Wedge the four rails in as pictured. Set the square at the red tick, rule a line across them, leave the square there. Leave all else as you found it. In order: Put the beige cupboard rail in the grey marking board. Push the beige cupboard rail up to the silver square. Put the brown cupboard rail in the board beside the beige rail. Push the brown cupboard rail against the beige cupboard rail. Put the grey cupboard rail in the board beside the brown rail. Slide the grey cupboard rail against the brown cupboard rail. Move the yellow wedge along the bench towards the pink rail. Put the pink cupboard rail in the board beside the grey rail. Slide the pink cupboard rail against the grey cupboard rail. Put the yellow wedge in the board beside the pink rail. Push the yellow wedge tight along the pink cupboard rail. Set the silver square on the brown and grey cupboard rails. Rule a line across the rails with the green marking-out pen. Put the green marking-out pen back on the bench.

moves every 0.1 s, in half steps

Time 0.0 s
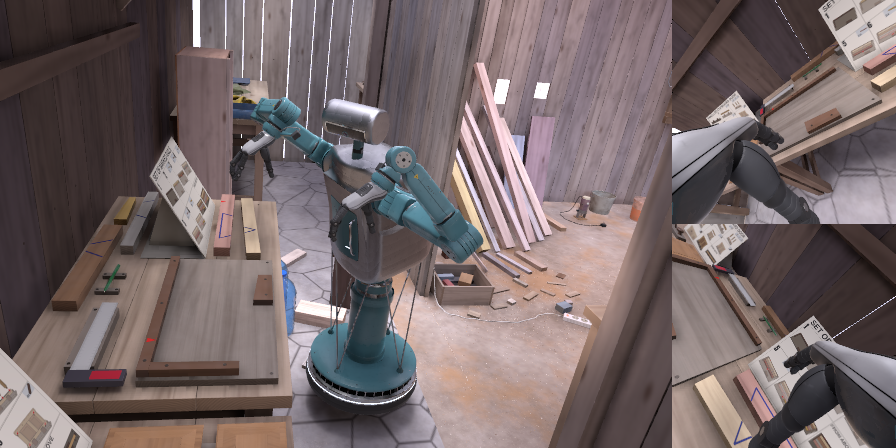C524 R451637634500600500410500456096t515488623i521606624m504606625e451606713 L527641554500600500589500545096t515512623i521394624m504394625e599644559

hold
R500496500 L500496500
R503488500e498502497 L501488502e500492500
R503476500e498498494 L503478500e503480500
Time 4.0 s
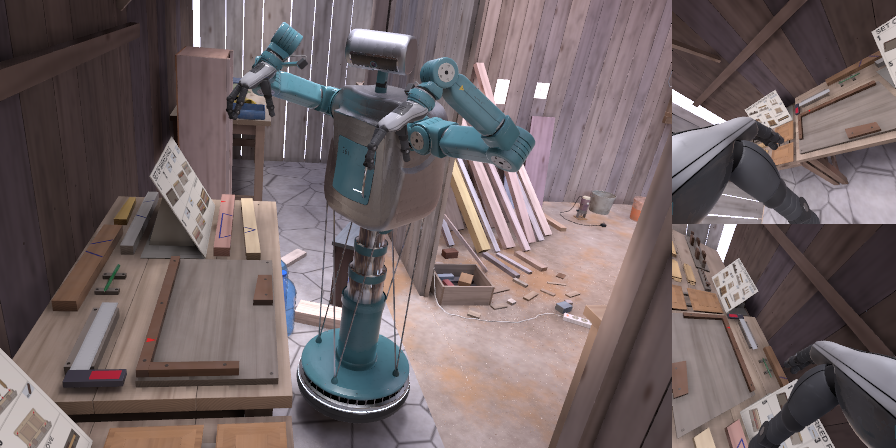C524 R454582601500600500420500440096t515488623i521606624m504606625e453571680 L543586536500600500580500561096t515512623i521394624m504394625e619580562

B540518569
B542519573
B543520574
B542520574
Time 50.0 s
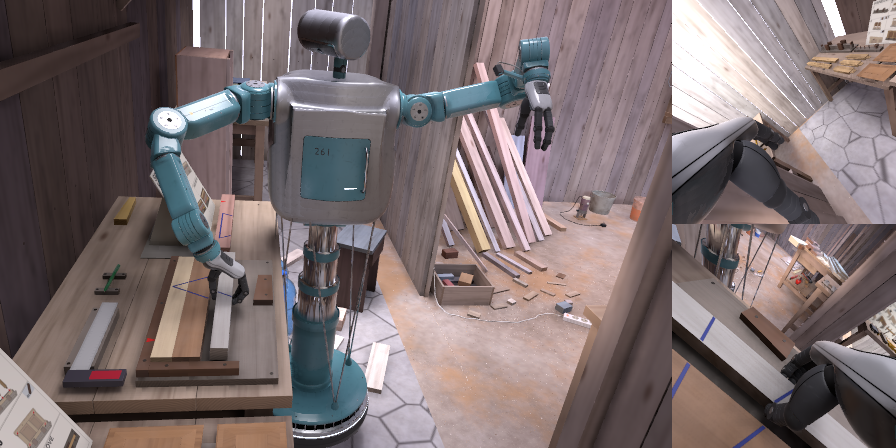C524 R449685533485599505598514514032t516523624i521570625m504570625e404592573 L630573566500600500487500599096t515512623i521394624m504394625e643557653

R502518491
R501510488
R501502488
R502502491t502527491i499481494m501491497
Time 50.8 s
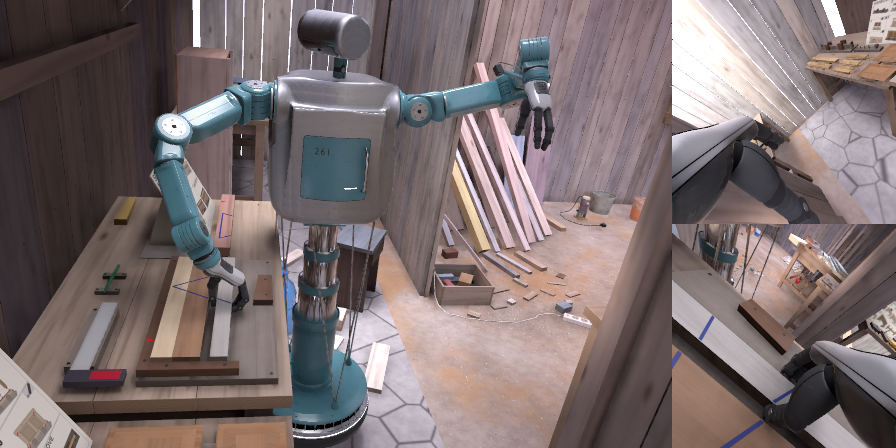C524 R449688531485599505598514514036t517521625i521572626m504572625e407594571 L630573566500600500487500599096t515512623i521394624m504394625e643557653

Rt499499500i500502500m500502500
Rt499496500i500504500m500505500
Rm500504500
Rt499498500i500502500m500501500
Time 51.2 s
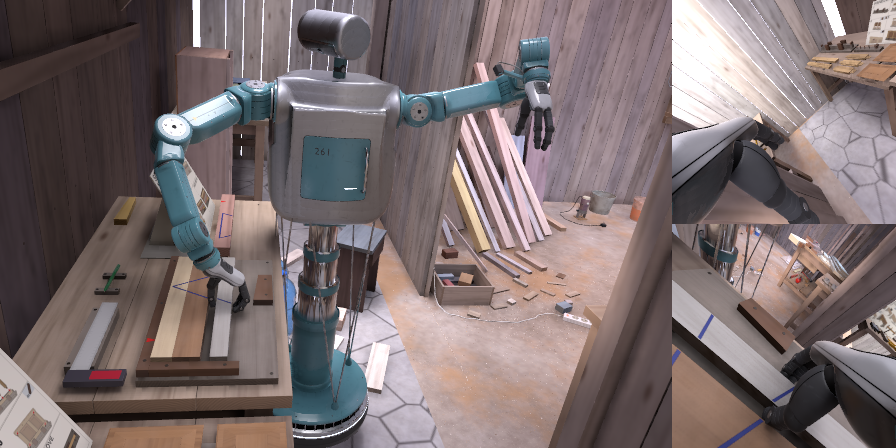C524 R449688530485599505598514514042t516518625i521575626m504576625e407594571 L630573566500600500487500599096t515512623i521394624m504394625e643557653

hold
hold
R500498500498500506500
R503498502496500515500t499500500
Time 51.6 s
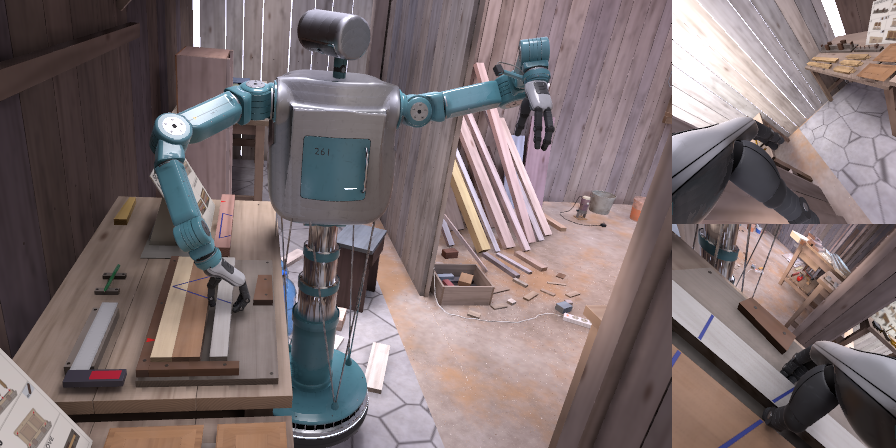C524 R449688531482598504597517514043t515518625i521576626m504575625e407594571 L630573566500600500487500599096t515512623i521394624m504394625e643557653

R508496503495500524500e516464482
R509494504492498531500e522460477
R509492504489498534500e524468478
R509494504489498534500t501501500e526478479
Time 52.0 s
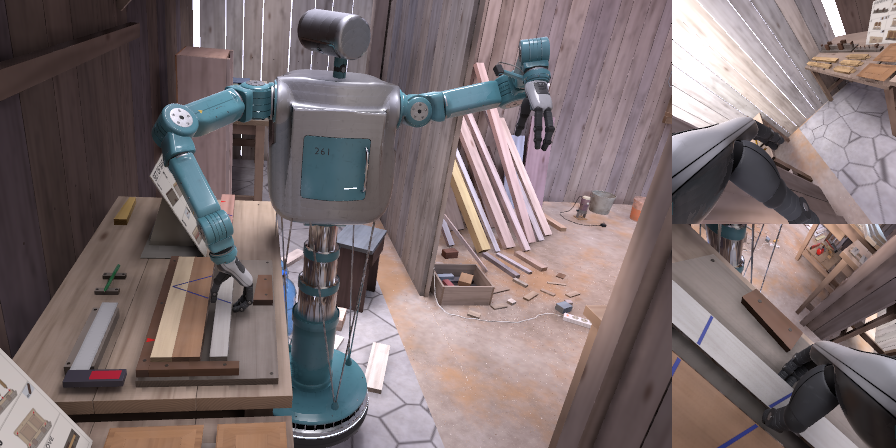C524 R450687531460592497591540513044t514517625i521576626m504575625e411587567 L630573566500600500487500599096t515512623i521394624m504394625e643557653

R509494502490498533500e531484478
R506494502492498531500e528490483
R496496499495500524500
R482498497498500513500e499506502
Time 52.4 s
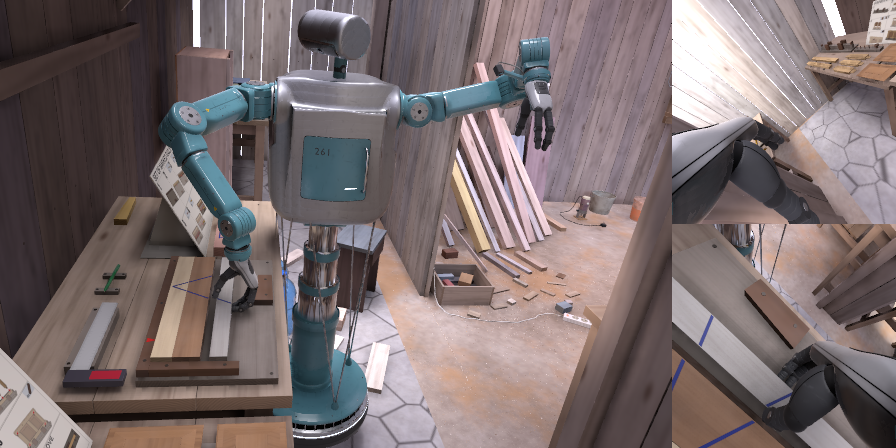C524 R449685531443582492581557512043t515518625i521576626m504575625e416585563 L630573566500600500487500599096t515512623i521394624m504394625e643557653

R472500494i500499500e482514511
R469500494499500502500e475516516
R474500495e480510513
R482500497
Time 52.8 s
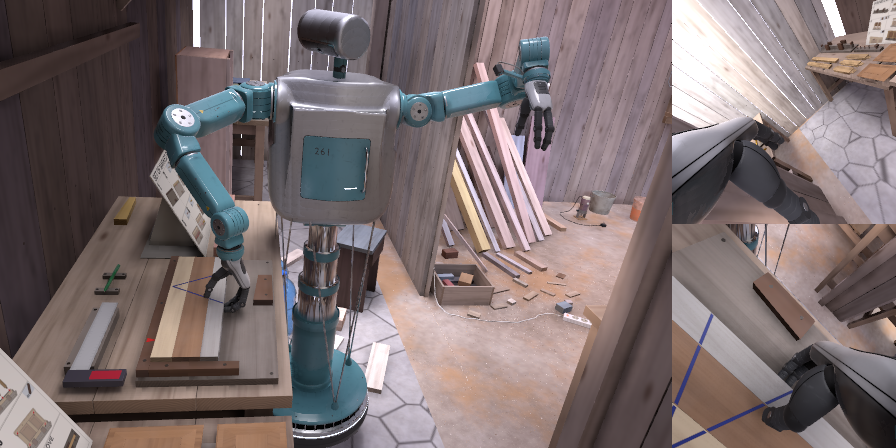C524 R445685530443581491581558511044t515518625i521578626m504578626e412587566 L630573566500600500487500599096t515512623i521394624m504394625e643557653

Ri499497499m501498500
hold
R491504498i499495499m501496499
Rm500495499
Ri500494499
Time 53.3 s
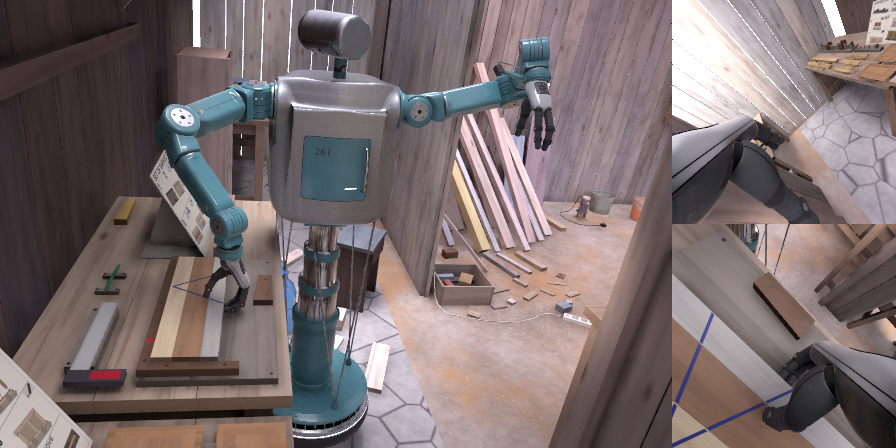C524 R444685530443582491581558511045t515518625i521578625m504578625e412587566 L631573566500600500487500599096t515512623i521394624m504394625e643557653

R493500500m500494499
R496496499500500500500i500494500m500493499
R500484500502500494500i500493500
R503468500504502485500m500493499
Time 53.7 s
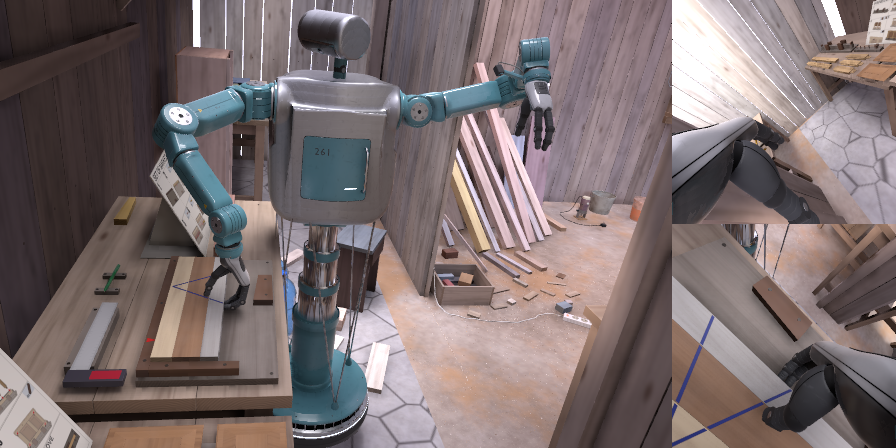C524 R445683530446584492583555512041t515518625i521575625m504575625e411587567 L630573566500600500487500599096t515512623i521394624m504394625e643557653

R500450500504506478500
R496438499505512474500
R487428498506526475500i500501500m500501500
R477424498508538476500i500504500m500503501
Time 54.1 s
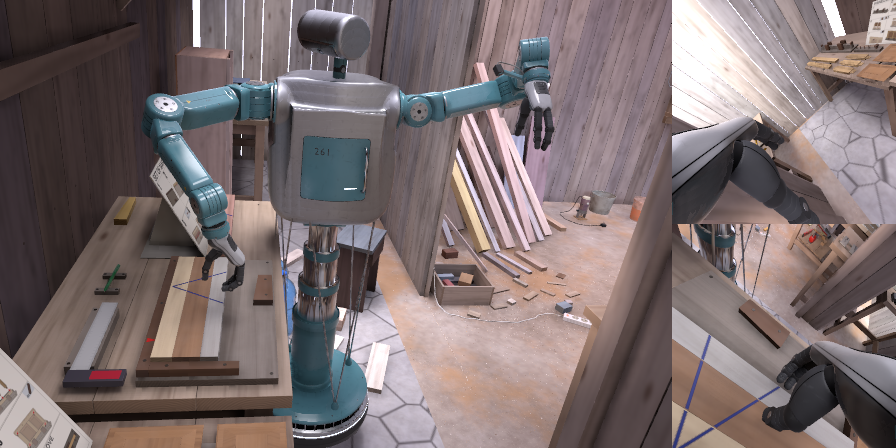C524 R444669530461592502592539501038t515519625i521572625m504572625e402583573 L630573566500600500487500599096t515512623i521394624m504394625e643557653

R465426496510548480500m500504501e456474542
R455430496511558486500e459472544
R451432495512564487500
R450432497512564487500
